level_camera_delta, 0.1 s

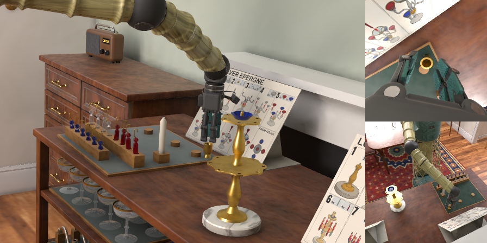R 132 566 1944, 0 100 0, -24 0 -97, 49. Base. Camera 657, 2 26 96, 100 -7 0

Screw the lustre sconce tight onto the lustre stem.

R499504499 B500500500
